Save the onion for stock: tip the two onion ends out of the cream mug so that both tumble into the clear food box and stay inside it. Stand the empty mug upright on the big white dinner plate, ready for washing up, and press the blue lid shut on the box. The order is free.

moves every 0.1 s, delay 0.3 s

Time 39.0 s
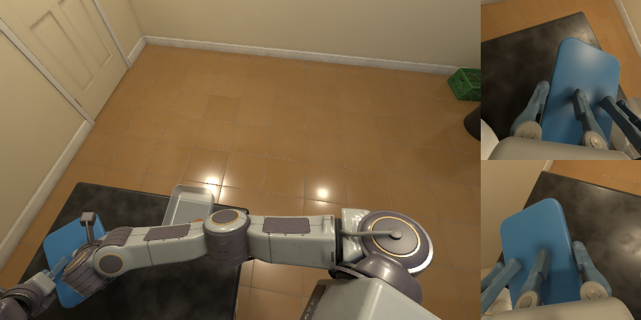C560 R404651274452577541580520556033e492608269 L383651258477578559580480557035e425597177

B496507485
B496508484
B495508483
B495508483
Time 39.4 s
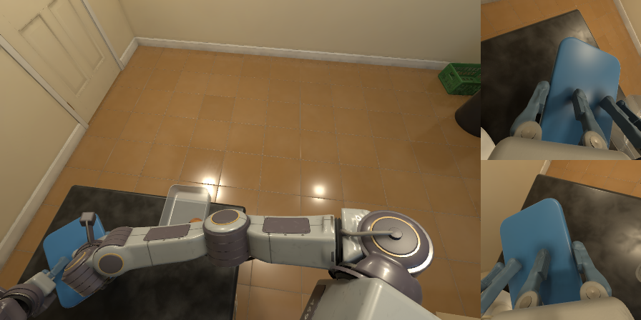C560 R404651274452577541580520556033e492608269 L383651258477578559580480557035e425597176

B495508484
B495507485
B496506486
B496506487
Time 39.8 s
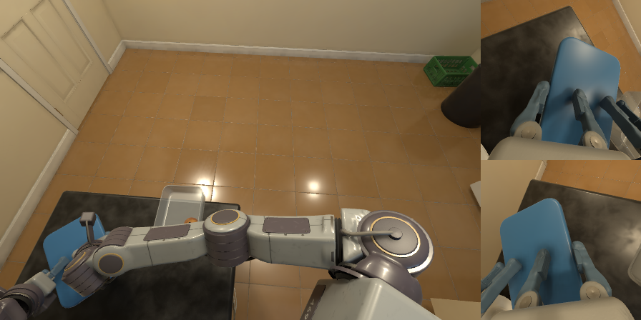C560 R404651274452577541580520556033e492608269 L383651258477578559580480557035e426597177

B497505489
B498504491
B498503494
B499502497
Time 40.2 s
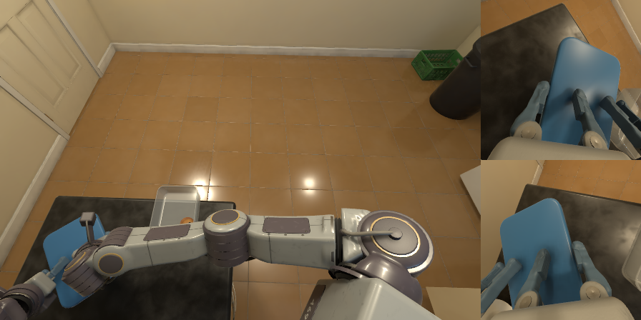C560 R404651274452577541580520556033e492608269 L383651258477578559580480557035e425597177

hold
B499501498
B498502495
B498503493
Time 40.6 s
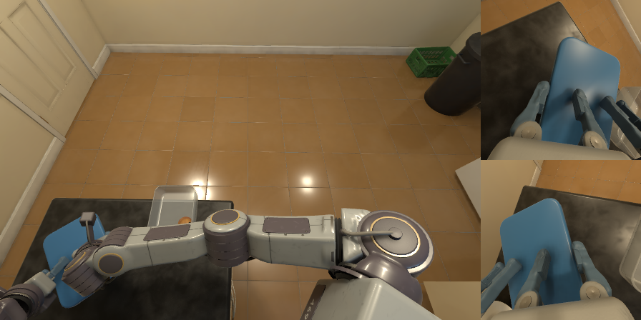C560 R404651273452577541580520556033e492608269 L383651258477578559580480557035e425597177

B498505491
B497506488
B496506486
B495507485
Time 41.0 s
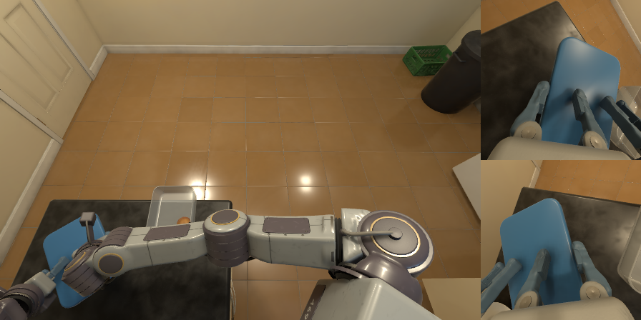C560 R404651274452577541580520556033e492608269 L383651258477578559580480557035e425597177

B495508485
B495508484
B495508483
B495508483
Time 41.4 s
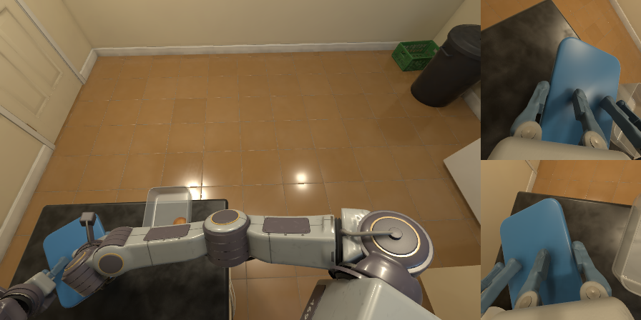C560 R404651274452577541580520556033e492608269 L383651258477578559580480557035e425597177

B495507484
B496507486
B496506487
B497505489
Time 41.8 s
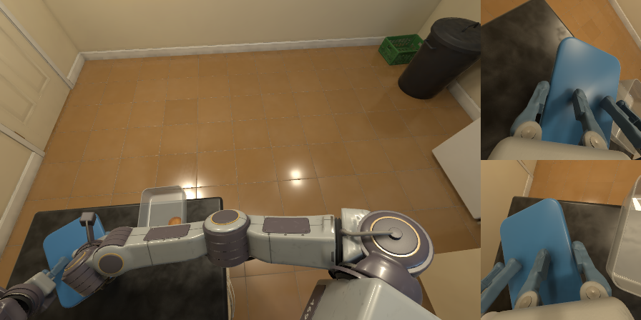C560 R404651274452577541580520556033e492608269 L383651258477578559580480557035e426597177

B497504491
B498504493
B499503495
hold
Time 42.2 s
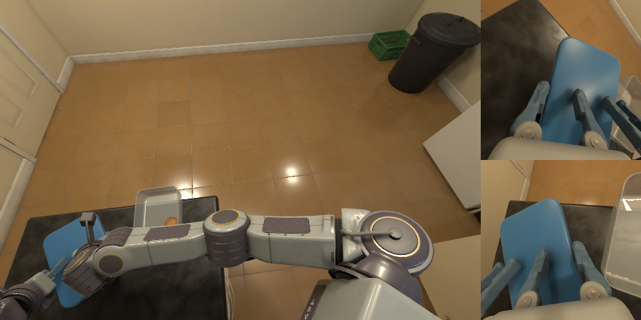C560 R404651274452577541580520556033e492608269 L383651258477578559580480557035e425597177

B500500498
B499501497
B498503494
B497504492
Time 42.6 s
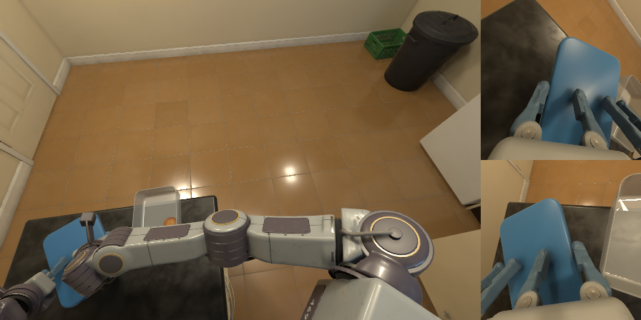C560 R404651274452577541580520556033e492608269 L383651258477578559580480557035e425597177

B497505489
B496506487
B495507486
B495508485
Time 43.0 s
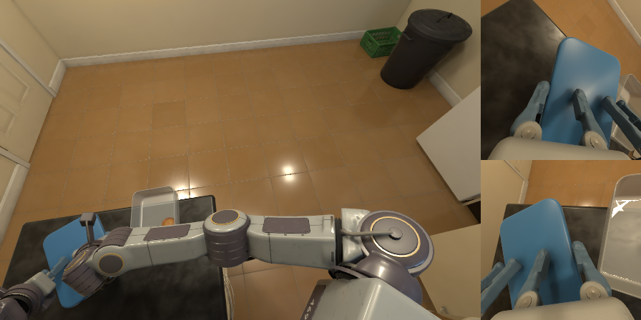C560 R404651274452577541580520556033e492608269 L383651258477578559580480557035e425597177

B496508484
B496508483
B495508483
B495508484
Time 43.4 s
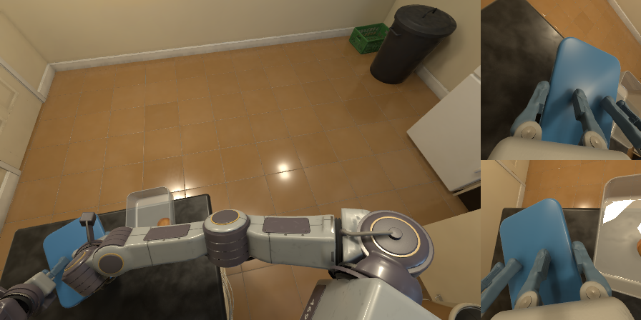C560 R404651274452577541580520556033e492608269 L383651258477578559580480557035e425597177

B495507485
B496506486
B497505488
B497505490
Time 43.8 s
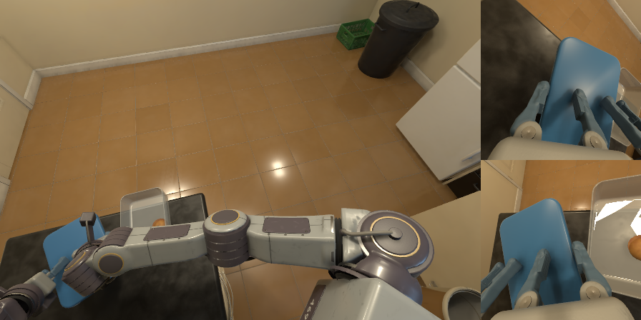C560 R404651274452577541580520556033e492608269 L383651258477578559580480557035e425597177

B497504492
B498503495
hold
B500500499
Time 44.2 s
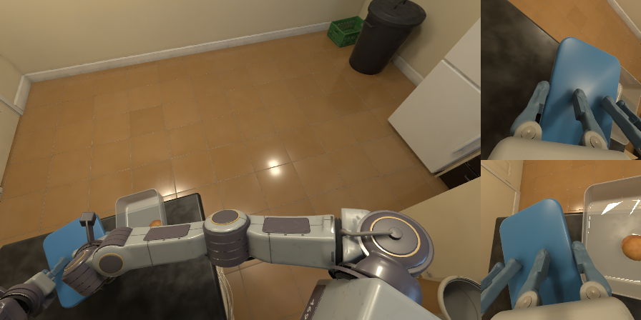C560 R404651274452577541580520556033e492608269 L383651258477578559580480557035e425597177

B499501497
B498503494
B498504492
B497505490
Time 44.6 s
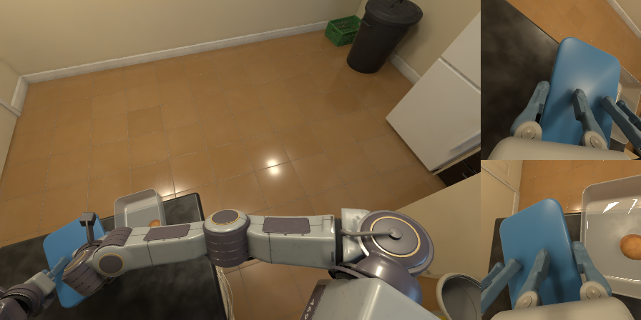C560 R404651274452577541580520556033e492608269 L383651258477578559580480557035e425597177

B496506487
B496507485
B496507485
B495508484
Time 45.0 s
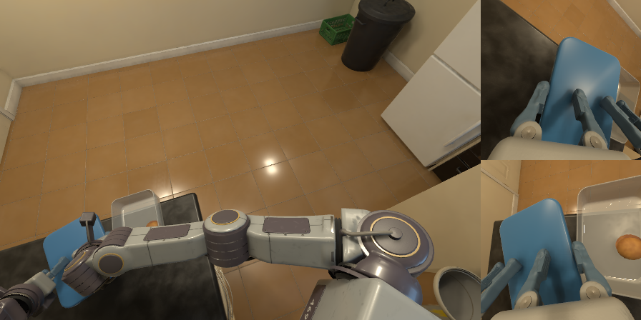C560 R404651274452577541580520556033e492608269 L383651258477578559580480557035e425597177

B495508483
B495508484
B495507485
B496507485
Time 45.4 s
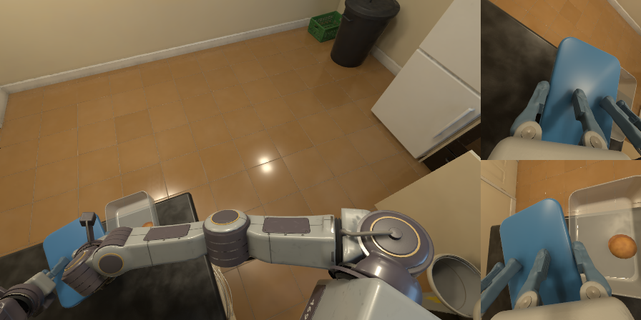C560 R404651274452577541580520556033e492608269 L383651258477578559580480557035e426597177

B496506486
B497505489
B497504491
B498503494
